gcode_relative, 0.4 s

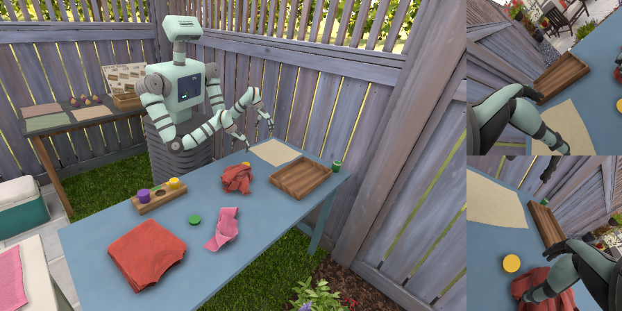R 430 14 128, 0 -1 -100, 96 28 0, 69, tips 13 -1 104, 18 80 105, 3 80 106. L 476 188 207, 0 0 -100, -100 0 0, 81, tips 13 10 103, 18 -89 104, 3 -90 105. Base. Camera 986 -942 775, -45 72 -53, 83 55 4

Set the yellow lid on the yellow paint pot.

T1 G91 G1 X11.4 Y43.5 Z-34.5 A-0.1 B-0.1 C-1.1 S68.8
T2 G91 G1 X0.2 Y0.9 Z-0.3
